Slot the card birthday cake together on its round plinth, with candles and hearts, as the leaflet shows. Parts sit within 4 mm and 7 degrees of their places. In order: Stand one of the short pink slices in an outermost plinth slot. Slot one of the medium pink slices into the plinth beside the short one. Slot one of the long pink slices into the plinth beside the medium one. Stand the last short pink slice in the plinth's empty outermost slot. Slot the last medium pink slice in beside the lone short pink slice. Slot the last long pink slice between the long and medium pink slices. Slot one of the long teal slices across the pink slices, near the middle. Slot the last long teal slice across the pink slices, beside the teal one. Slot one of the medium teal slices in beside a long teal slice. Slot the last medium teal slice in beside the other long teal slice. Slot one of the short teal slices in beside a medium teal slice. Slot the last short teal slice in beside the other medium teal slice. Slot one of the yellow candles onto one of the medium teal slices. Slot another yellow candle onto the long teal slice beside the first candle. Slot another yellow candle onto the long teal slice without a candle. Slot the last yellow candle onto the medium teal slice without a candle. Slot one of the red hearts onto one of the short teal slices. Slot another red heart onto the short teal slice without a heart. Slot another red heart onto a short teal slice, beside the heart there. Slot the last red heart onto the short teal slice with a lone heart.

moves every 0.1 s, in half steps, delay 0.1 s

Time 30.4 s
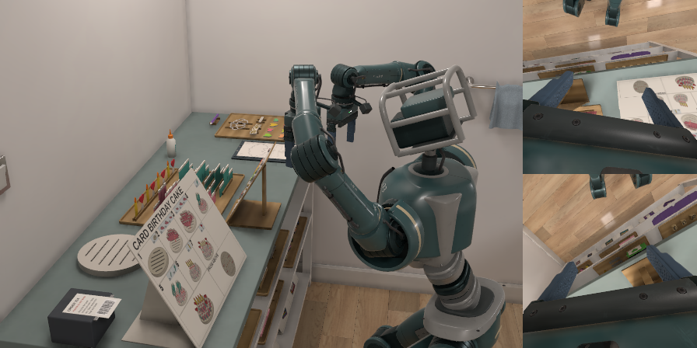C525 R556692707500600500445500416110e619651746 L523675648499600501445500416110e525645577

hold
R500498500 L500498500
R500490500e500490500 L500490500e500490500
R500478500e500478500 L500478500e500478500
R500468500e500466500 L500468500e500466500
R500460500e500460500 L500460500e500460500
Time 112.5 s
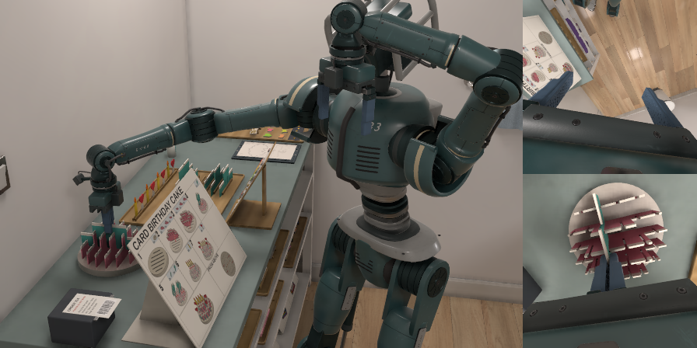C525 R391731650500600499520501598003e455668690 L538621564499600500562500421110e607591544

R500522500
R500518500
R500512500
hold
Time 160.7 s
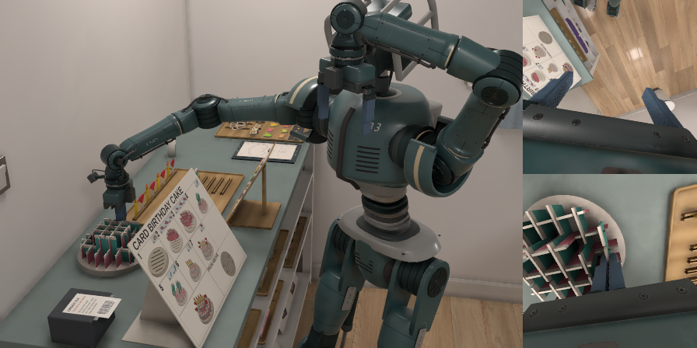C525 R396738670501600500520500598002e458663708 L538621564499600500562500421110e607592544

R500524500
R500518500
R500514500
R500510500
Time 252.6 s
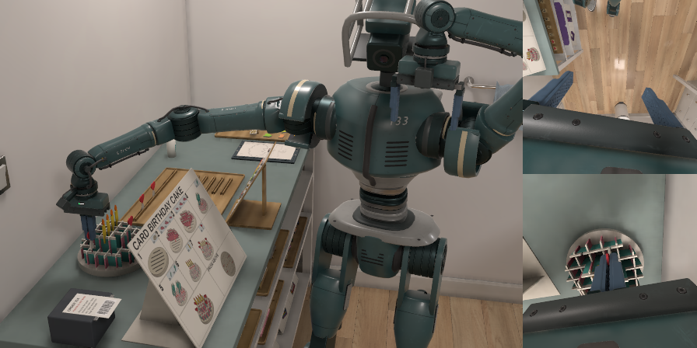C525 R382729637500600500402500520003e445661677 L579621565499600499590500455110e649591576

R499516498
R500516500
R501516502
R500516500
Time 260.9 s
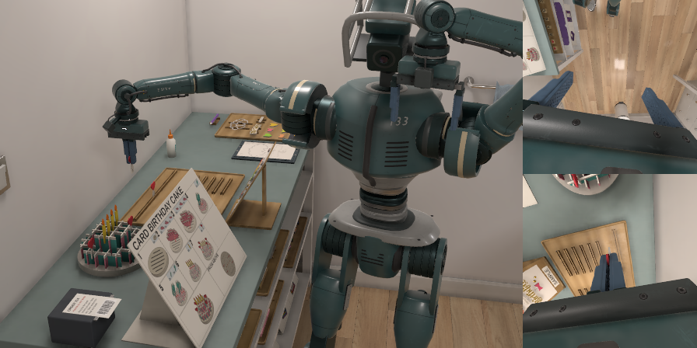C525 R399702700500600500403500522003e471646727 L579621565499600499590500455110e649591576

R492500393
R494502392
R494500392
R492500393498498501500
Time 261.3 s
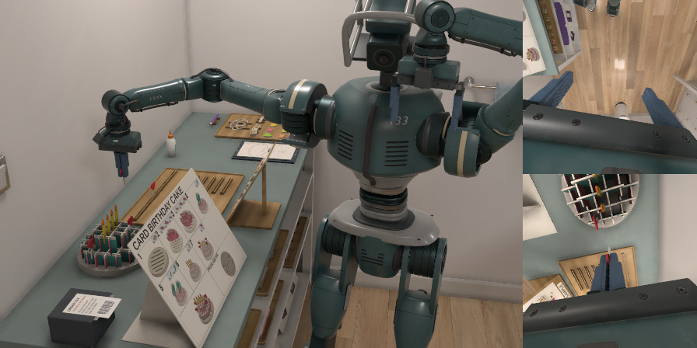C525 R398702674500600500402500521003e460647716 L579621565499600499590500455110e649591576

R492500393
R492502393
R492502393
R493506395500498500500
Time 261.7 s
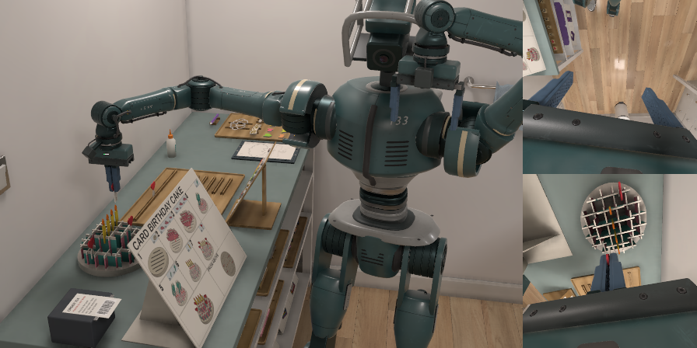C525 R396702651500600500402500521003e451650702 L579621565499600499590500455110e649591576

R494528405
R496556423
R498578454
R499586484
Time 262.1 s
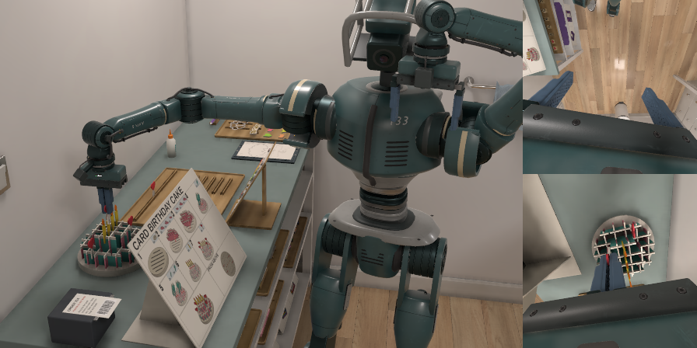C525 R396710635501600500402501520003e447653691 L579621565499600499590500455110e649591576

R499574498
R499552503
R501530502
R500516500
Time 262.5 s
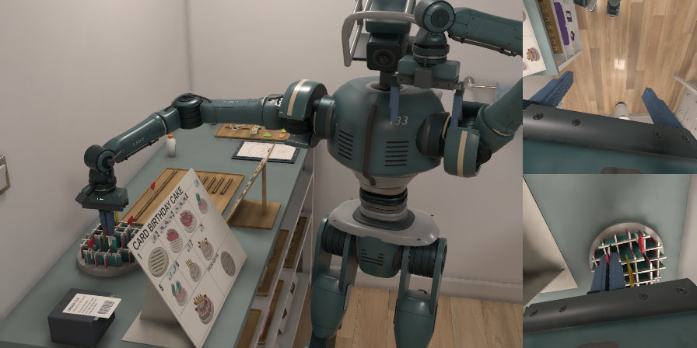C525 R395724634501600500402501520003e446656688 L579621565499600499590500455110e649591576

R500510500
R500508500
hold
R500502500
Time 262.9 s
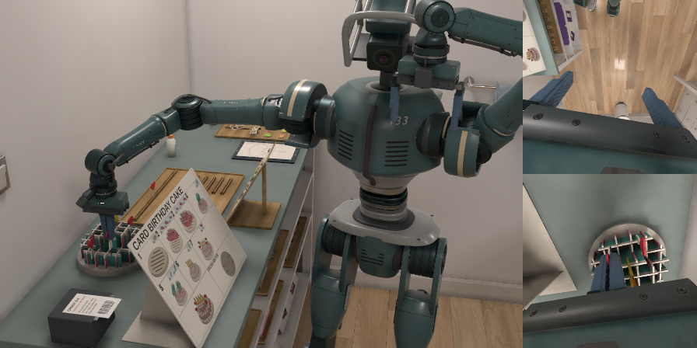C525 R395726634500600500402501520003e446657688 L579621565499600499590500455110e649591576

hold
hold
R499510503502500499500
R499518503
R501520502
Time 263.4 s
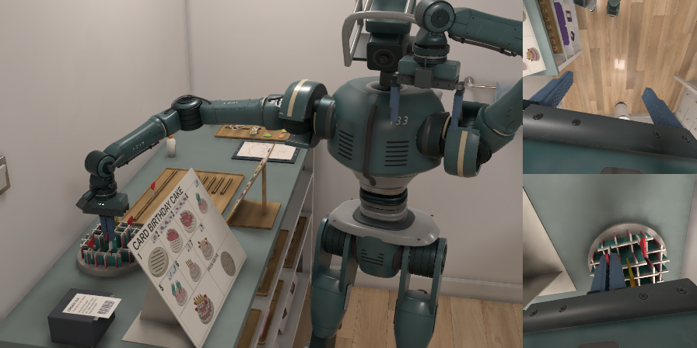C525 R395728634501600500402501520003e446657688 L579621565499600499590501455110e649591576

R501518502501500502500
R500516500
R500516500
R500516500
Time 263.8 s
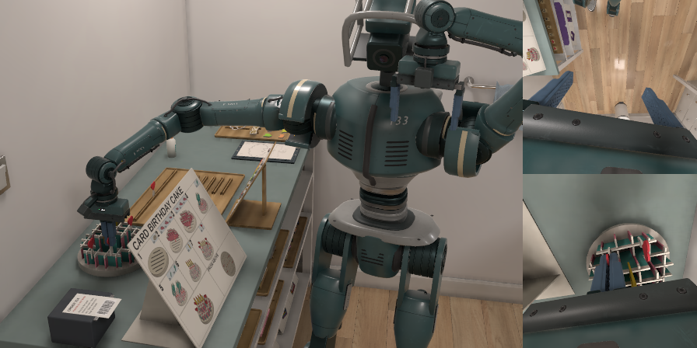C525 R395732634500600501402500520003e446658687 L579621565499600499590500455110e649591576

R500516500
R500516500
R500514500
R500508500
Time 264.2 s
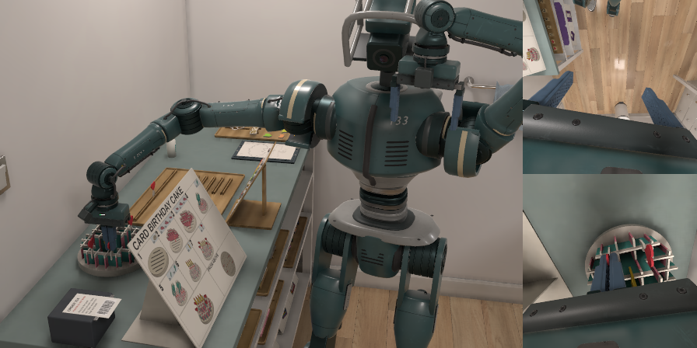C525 R395735634500600501402500520003e446659686 L579621565499600499590500455110e649591576

hold
hold
hold
R500500500
hold
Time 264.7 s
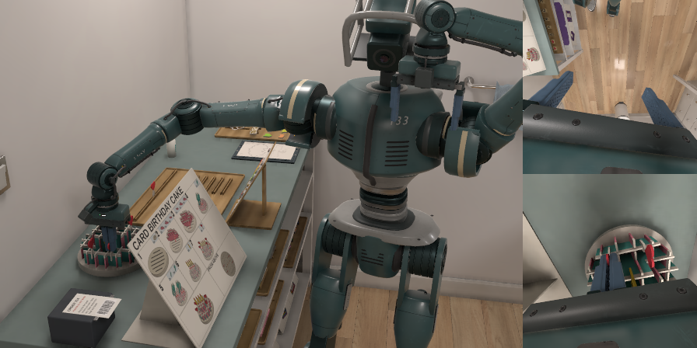C525 R395735634500600500402500520003e446659686 L579621565499600499590501455110e649591576

hold
hold
R500502500500500500510
hold
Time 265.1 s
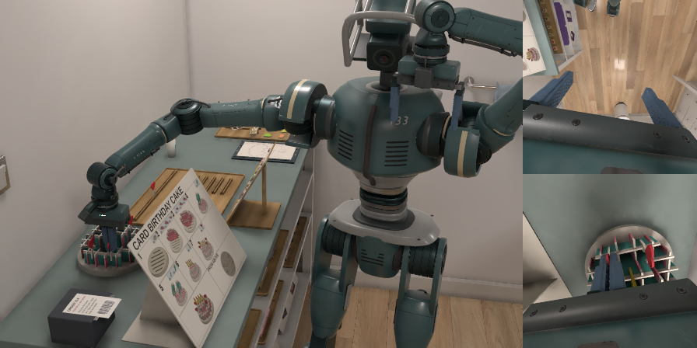C525 R395735634500600501402500520003e446659686 L579621565499600499590501455110e649591576

R500500500
hold
R500498500
R500480500
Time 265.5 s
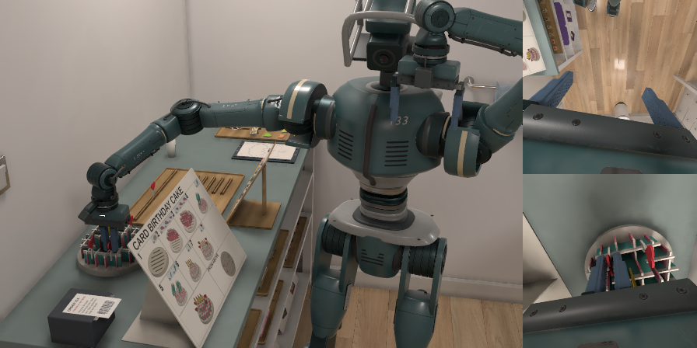C525 R395735634500600501402500520013e446659686 L579621565499600499590500455110e649591576

R500458500
R499428498
R498406501
R501396515
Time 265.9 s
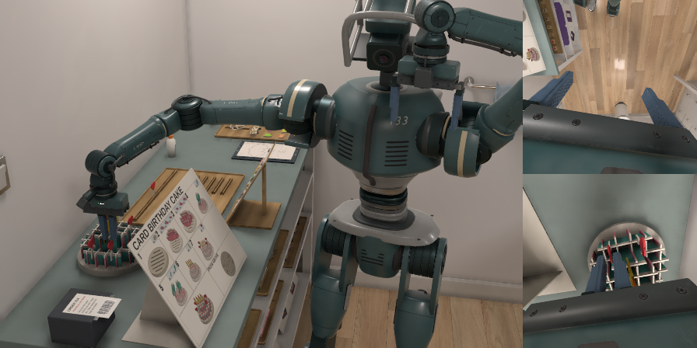C525 R395724634500600500402500520013e446657688 L579621565499600499590500455110e649591576

R502400533
R505416559
R509434584499502498500
R510446596
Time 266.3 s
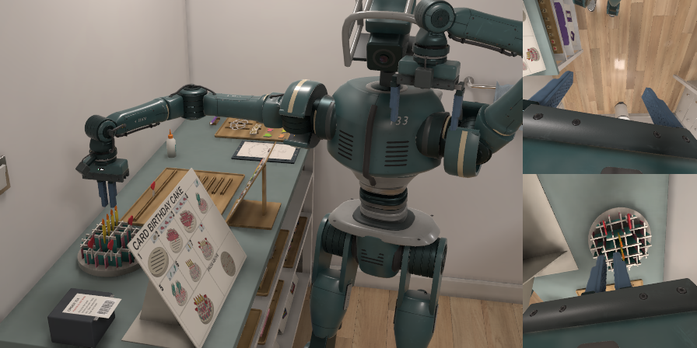C525 R396702647500600500402500520013e450651699 L579621565499600499590500455110e649591576

R511448597
R512448599
R510452600e538486557
R509460604e538490553
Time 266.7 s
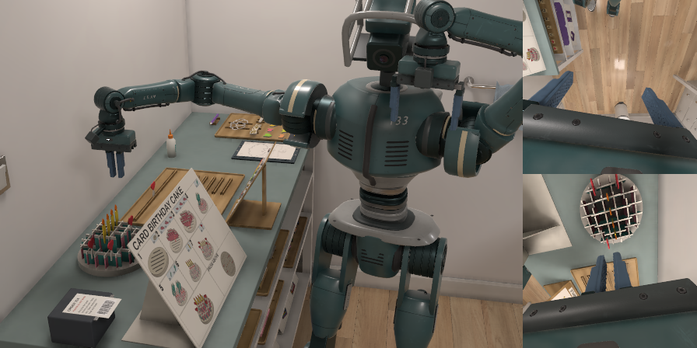C525 R398692665500600500402500521013e456647710 L579621565499600499590500455110e649591576

R512470608e537492549
R512480608e543490549
R511492610502502499500e544490544
R511506610e543496541
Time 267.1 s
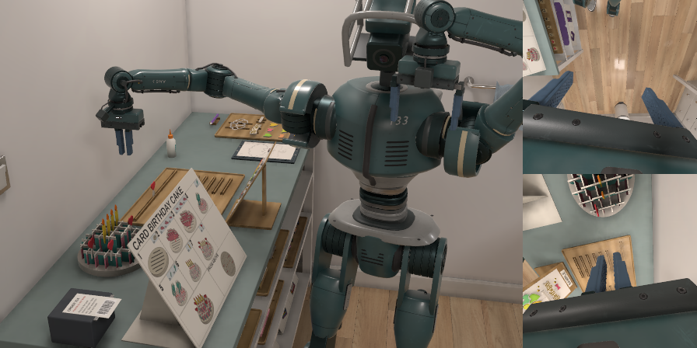C525 R401687691500600500402500521013e467644724 L579621565499600499590501455110e649591576

R511518610
R512532608
R512542606
R510546602500502500500
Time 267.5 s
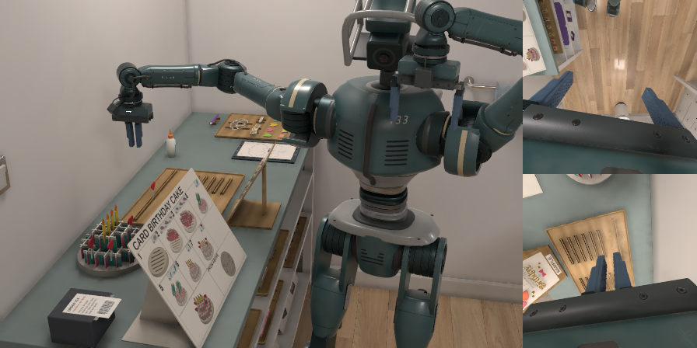C525 R403693715500600501402500521013e476644731 L579621565499600499590501455110e650590576

R512550599e523514518
R511554597e517520513
R510556596500500500500e509526510
R510568581
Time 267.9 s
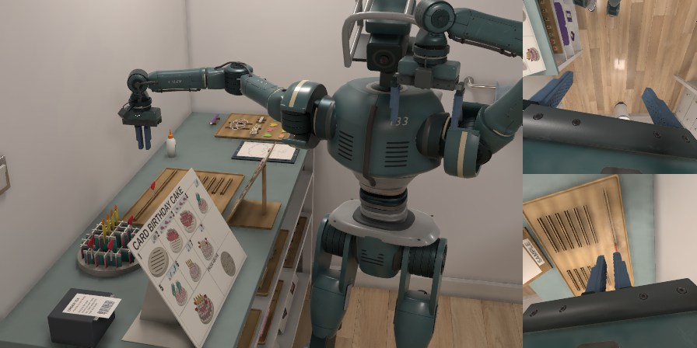C525 R405703733500600500402500522013e480647734 L579621565499600499590501455110e649591576

R507586561
R506600536
R502602514
R501588502
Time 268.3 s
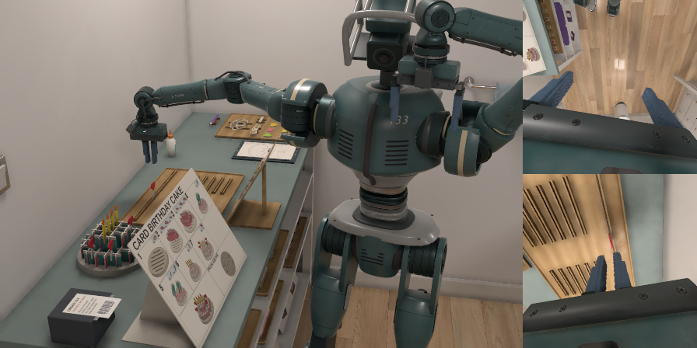C525 R406723745500600500403500522013e480654734 L579621565499600499590501455110e650590576

R500566500e493534492
R500542500
R500522500
R500508500
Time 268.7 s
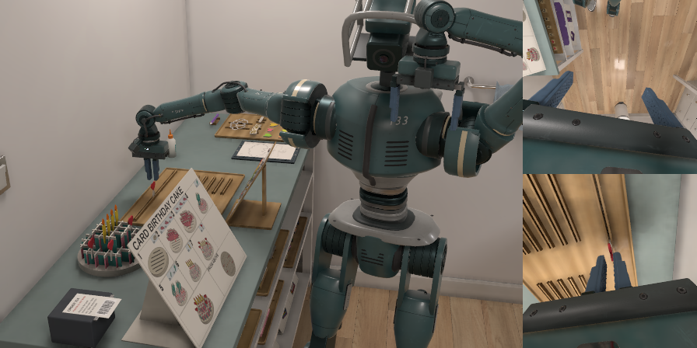C525 R406735745500600500403500522013e478661732 L579621565499600499590500455110e649591576

R500502500
hold
hold
R498510501
R498520501498500501500
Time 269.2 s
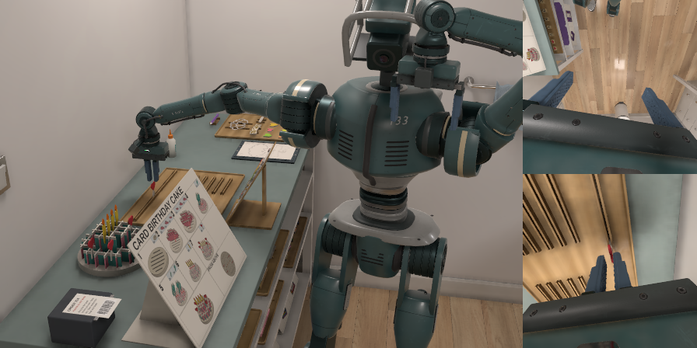C525 R406737745500600500403500522013e477661732 L579621565499600499590500455110e649591576

R497530499
R499532498
R500526500
R500516500
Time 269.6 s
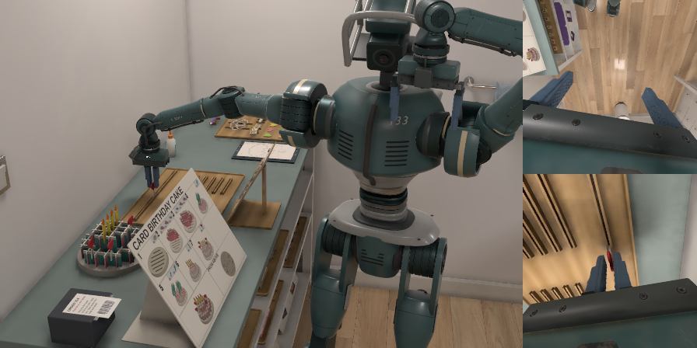C525 R406742745500600499403500522013e476664730 L579621565499600499590500455110e649591576

R500508500
hold
hold
R501500502500500500487
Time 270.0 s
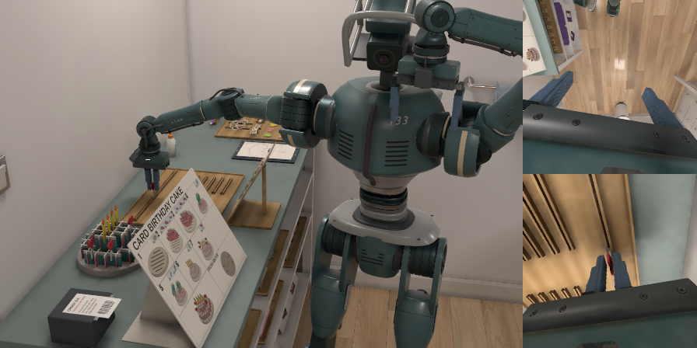C525 R406744745500600500403500522013e476665730 L579621565499600499590500455110e649591576

hold
R500500500
hold
hold
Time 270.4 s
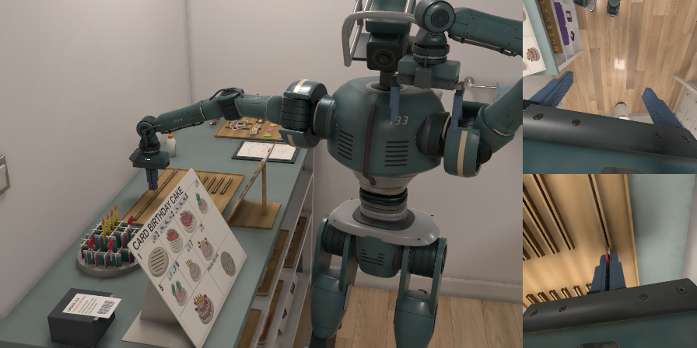C525 R406744745500600500403500522003e476665730 L579621565499600499590500455110e649591576

hold
R500484500
R500466500
R500442500
R500424500e511468515
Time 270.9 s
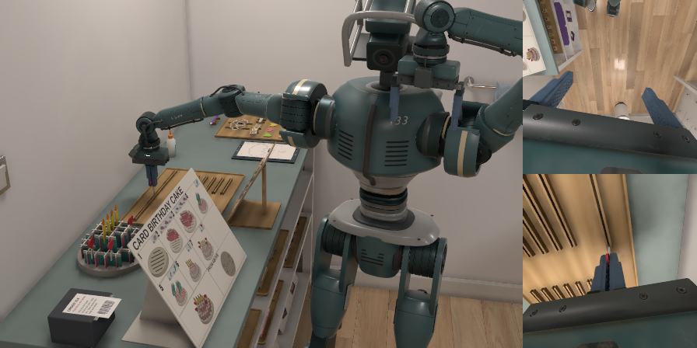C525 R406739745500600500403500522003e476663731 L579621565499600499590500455110e649591576

R500408500e513462515
R500398500e513460513
R497392499
R496396493
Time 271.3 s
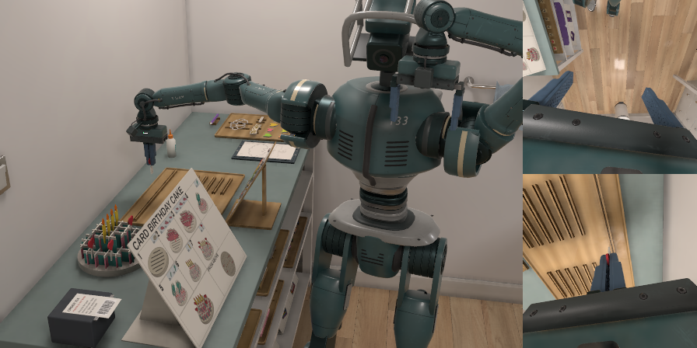C525 R406716745500600500403500522003e480652734 L579621565499600499590500455110e649591576

R491414465
R485438435
R479468410e484490489
R475492399500498500500e474502483
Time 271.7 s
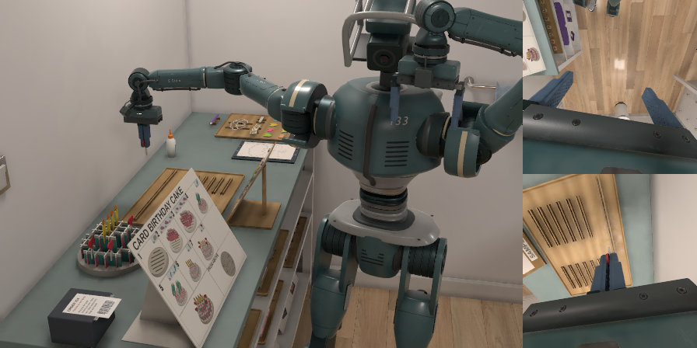C525 R403702733500600500403500522003e478646733 L579621565499600499590500455110e649591576

R474500395e465502478
R474502395e462502473
R476500394e463504470
R476500394
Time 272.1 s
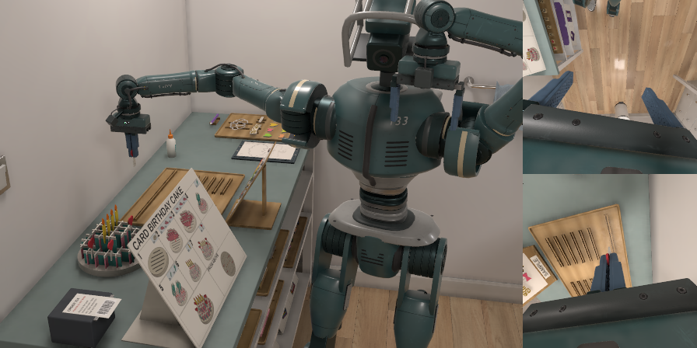C525 R398702713500600500402500521003e473647729 L579621565499600499590500455110e649591576

R474500397
R474502397499498498500
R474502397
R474506397
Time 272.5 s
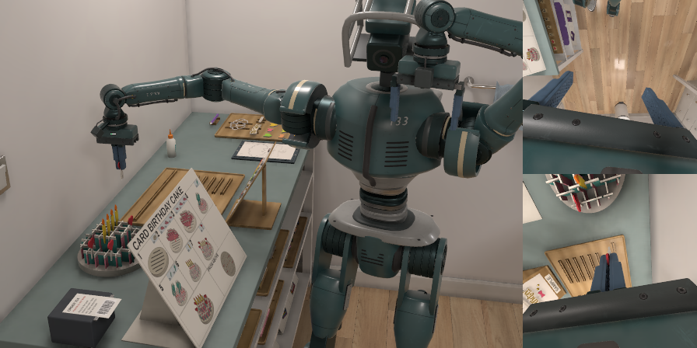C525 R393702690501600500402501521003e464647720 L579621565499600499590500455110e649591576

R478530408
R482556426
R491578459
R497586484
